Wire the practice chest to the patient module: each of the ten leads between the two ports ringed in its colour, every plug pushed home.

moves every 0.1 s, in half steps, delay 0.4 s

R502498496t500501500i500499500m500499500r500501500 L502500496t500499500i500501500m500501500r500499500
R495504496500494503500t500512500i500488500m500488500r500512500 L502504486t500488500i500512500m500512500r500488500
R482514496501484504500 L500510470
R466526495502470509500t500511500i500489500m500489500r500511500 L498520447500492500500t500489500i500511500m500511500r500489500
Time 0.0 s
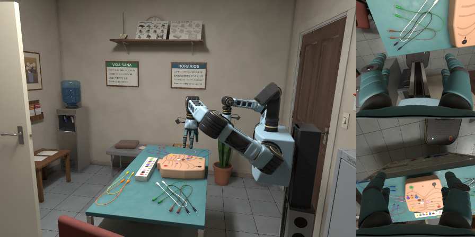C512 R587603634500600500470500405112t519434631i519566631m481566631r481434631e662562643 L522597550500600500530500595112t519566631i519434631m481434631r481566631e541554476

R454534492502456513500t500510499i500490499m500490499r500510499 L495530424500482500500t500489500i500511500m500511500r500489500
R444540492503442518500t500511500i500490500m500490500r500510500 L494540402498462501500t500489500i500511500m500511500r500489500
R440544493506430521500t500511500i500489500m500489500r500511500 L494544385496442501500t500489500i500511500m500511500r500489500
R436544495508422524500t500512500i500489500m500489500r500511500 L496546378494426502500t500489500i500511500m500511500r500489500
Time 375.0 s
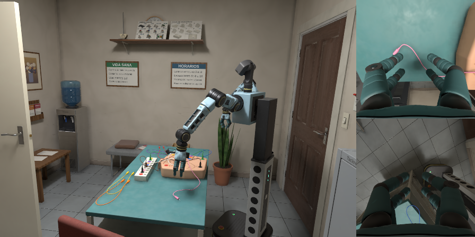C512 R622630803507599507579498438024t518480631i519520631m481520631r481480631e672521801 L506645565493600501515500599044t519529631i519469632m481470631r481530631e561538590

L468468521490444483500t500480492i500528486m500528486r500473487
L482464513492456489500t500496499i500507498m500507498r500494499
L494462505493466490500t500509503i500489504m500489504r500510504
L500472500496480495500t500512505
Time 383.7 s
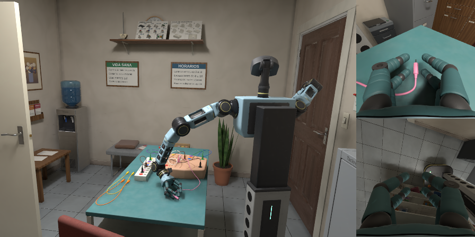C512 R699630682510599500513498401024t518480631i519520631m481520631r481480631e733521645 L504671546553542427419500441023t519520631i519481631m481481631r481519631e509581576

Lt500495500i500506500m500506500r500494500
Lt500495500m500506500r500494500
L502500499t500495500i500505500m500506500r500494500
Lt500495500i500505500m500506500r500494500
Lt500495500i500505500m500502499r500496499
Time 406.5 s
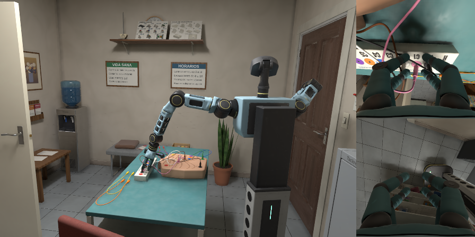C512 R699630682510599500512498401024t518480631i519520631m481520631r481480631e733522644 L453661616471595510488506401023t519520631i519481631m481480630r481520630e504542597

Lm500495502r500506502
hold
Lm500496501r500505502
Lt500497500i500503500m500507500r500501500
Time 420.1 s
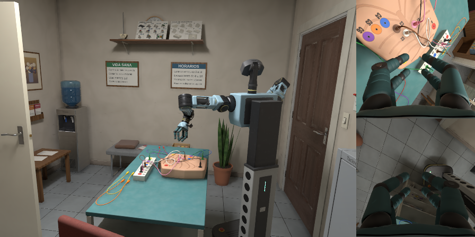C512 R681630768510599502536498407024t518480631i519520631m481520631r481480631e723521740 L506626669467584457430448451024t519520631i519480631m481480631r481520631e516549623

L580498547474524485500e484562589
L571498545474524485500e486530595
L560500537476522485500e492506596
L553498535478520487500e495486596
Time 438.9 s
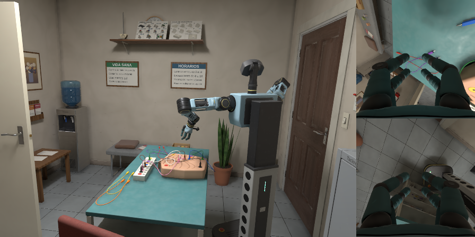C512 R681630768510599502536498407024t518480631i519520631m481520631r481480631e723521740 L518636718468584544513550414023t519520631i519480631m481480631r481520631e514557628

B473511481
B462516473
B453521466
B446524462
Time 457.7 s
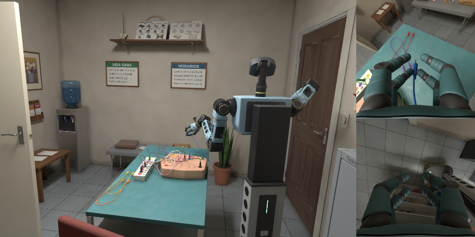C512 R703630694510599499510498400024t518480631i519520631m481520631r481480631e735521655 L525625718444565551581530551017t519517631i519483631m481488631r481510630e567621621

L467432412464510499500e515480551
L463448400464510499500e581480565
L464462395463510497500e619470573
L466476391462510496500e609458573
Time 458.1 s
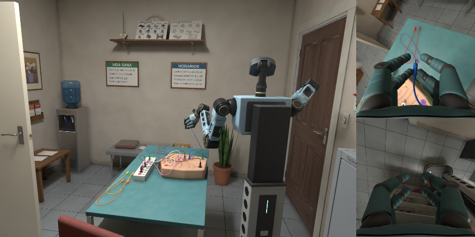C512 R703630694510599499510498400024t518480631i519520631m481520631r481480631e735521655 L522607707445574540583541538017t519517631i519483631m481488631r481510630e561618628

L465480389462510496500e581448569
L464482387462510496500e552446563
L461482387464512495500e529446558
L458488389464512492500e504450552
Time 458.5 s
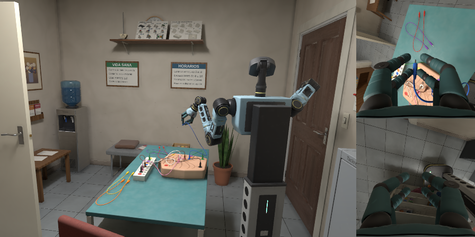C512 R703630693510599499510498400024t518480631i519520631m481520631r481480631e735521655 L516597690449581528586546523017t519517631i519483631m481488631r481510630e570614638

L451496394464512492500e483458545
L441516407464512492500e473466535
L427536422466512491500e468474527
L419558445467512490500e468486517
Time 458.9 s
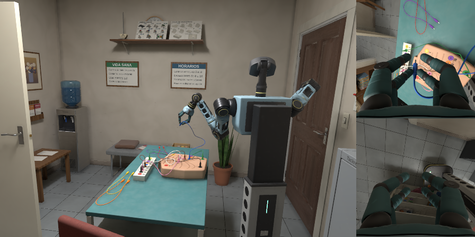C512 R703630694510599499510498400024t518480631i519520631m481520631r481480631e735521655 L510594671453587515588546506017t519517631i519483631m481488631r481510630e582605650

L417572465470512490500e461498504
L417580479470512490500e464498505
L416582485471512492500e459500498
L418582487473512490500
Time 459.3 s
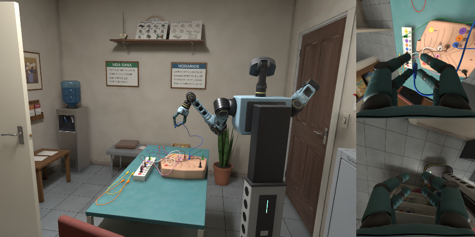C512 R703630694510600499510498400024t518480631i519520631m481520631r481480631e735521655 L502594656458591502590542491017t519517631i519483631m481488631r481510630e578598657

L418584487474512489500
L418584487476512488500
L416584488479512488500
L416584485480512490500
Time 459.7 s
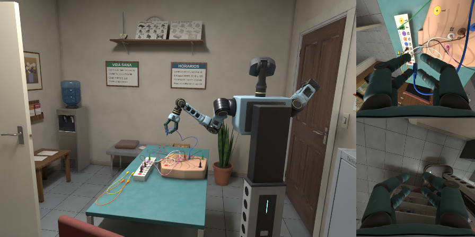C512 R703630694510600499510498400024t518480631i519520631m481520631r481480631e735521655 L486609650466593487592530475017t519517631i519483631m481488631r481510630e570597658

L416584485480512490500
L420584487483512490500
L426586488483510490500
L436588488486510491500
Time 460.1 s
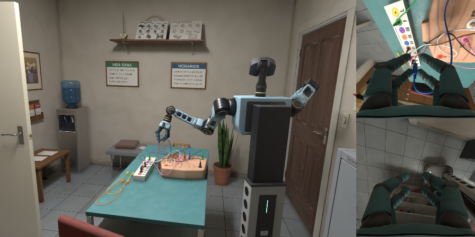C512 R703630694510600499510498400024t518480631i519520631m481520631r481480631e735521655 L474622649471593477592520465017t519517631i519483631m481488631r481510630e559599655

L450586490487508492500
L468576491
L484566495496502498500
L494552495
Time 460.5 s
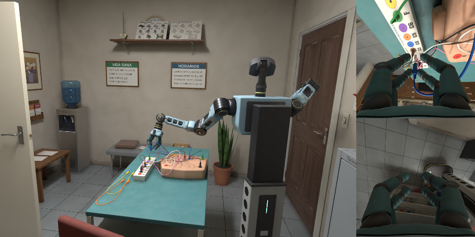C512 R703630694510600499510498400024t518480631i519520631m481520631r481480631e735521655 L458638647477591467590507456017t519517631i519483631m481488631r481510630e545598650

L499538496
L502520499
L502508499
hold
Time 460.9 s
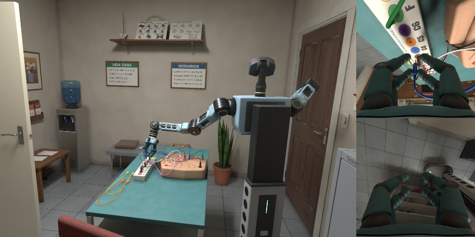C512 R703630694510599499510498400024t518480631i519520631m481520631r481480631e735521655 L451653645480590461588500453017t519517631i519483631m481488631r481510630e535597644

hold
hold
hold
hold
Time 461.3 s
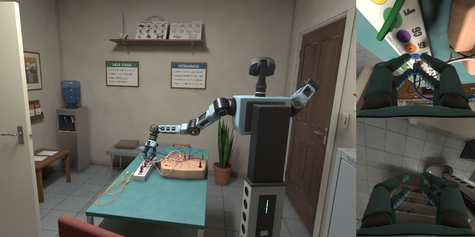C512 R703630694510599499510498400024t518480631i519520631m481520631r481480631e735521655 L451658645480590461588499453017t519517631i519483631m481488631r481510630e533597642

L503496498
hold
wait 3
L503502500502502506500
L506506501504502509500
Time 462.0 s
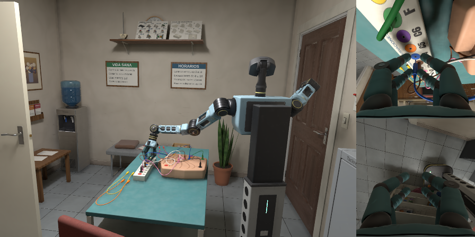C512 R703630694510599499510498400024t518480631i519520631m481520631r481480631e735521655 L451658645480590461588500453017t519517631i519483631m481488631r481510630e534597643

L506510501504500509500
L504510499
L502508499
L500506497
L500506497
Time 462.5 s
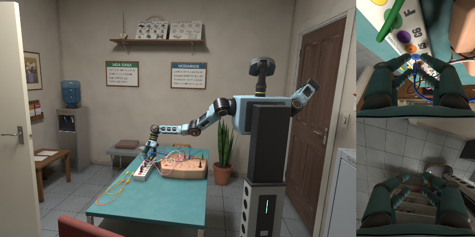C512 R703630694510599499510498400024t518480631i519520631m481520631r481480631e735521655 L451658646478590462588502453017t519517631i519483631m481488631r481510630e536598643

hold
L502502499
hold
hold
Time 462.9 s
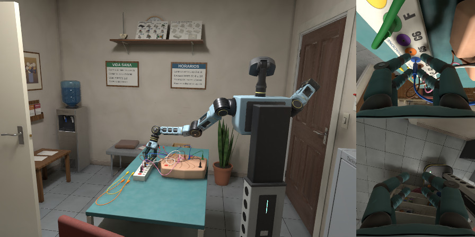C512 R703630694510599499510498400024t518480631i519520631m481520631r481480631e735521655 L451660646475590463588505453017t519517631i519483631m481488631r481510630e537599642

L500504497
L500506497
L500508497
L500510497
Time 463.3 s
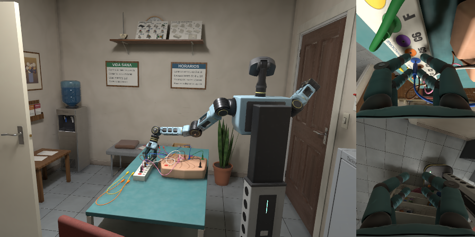C512 R703630694510599499510498400024t518480631i519520631m481520631r481480631e735521655 L451660646475590463588505453017t519517631i519483631m481488631r481510630e537599642

L499512498
L499512498
hold
hold
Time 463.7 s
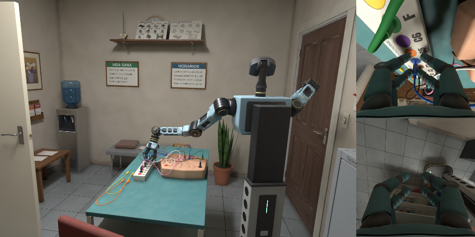C512 R703630694510599499510498400024t518480631i519520631m481520631r481480631e735521655 L451661646475590463588505453017t519517631i519483631m481488631r481510630e536599642

L500506497
hold
Lt500501499
Lm500510496r500491496
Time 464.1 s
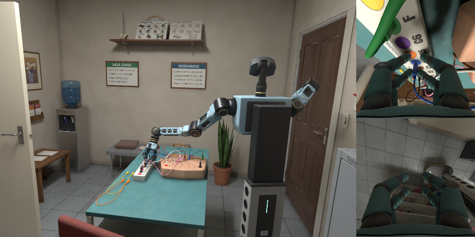C512 R703630694510600499510498400024t518480631i519520631m481520631r481480631e735521655 L451662646475589463588505453017t519517631i519483631m481488631r481510630e536599642

L500504497t500501500m500504499r500497499
L500500497i500499500m500499500r500501500
L500498497t500503501i500496500m500497500r500503500
L500496497i500497500m500496500r500504500
L499488496509500496500
L499482496517500492500m500497500r500503500
L498476494522500489500m500496500r500504501
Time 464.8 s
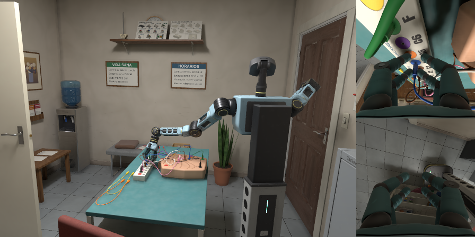C512 R703630694510599499510498400024t518480631i519520631m481520631r481480631e735521655 L451662646475590463588505453018t519517631i519483631m481487631r481511630e536599642

L498478494523500488500m500497500r500504501
L498484494r500504501
L499490496509500496500
hold
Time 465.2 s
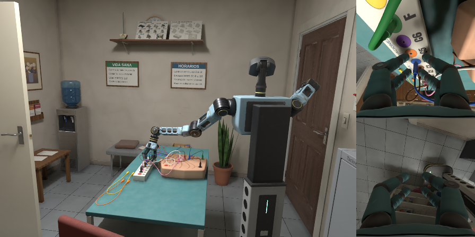C512 R703630694510599499510498400024t518480631i519520631m481520631r481480631e735521655 L451661646477591466588505453024t519520631i519480631m481484631r481514630e536599642

L502498499
Lr500501500
Lt500497500i500503500m500508500r500492500
Lm500515497r500485497
